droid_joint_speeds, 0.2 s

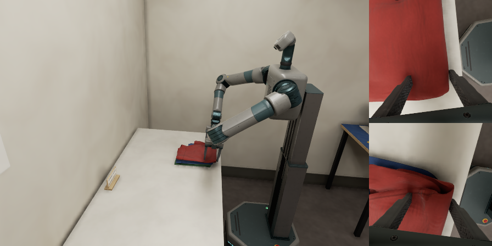R joints 68 42 -121 111 -132 51 -2, 449 -208 848, 8 11 -99, -100 0 -8, 84. L joints 61 15 -110 101 -131 66 9, 451 -20 848, 9 -10 -99, -100 0 -9, 84. Torso joints 931. Base. Camera 513 1566 1869, 8 -90 -42, -99 -10 3

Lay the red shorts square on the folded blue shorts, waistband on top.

[-0.03, 0.03, 0.01, 0.06, -0.11, 0.01, 0.05, 0.40, -0.01, 0.00, 0.00, 0.03, -0.02, 0.01, 0.03, 0.40, 0.000, 0.000, 0.000, 0.00]
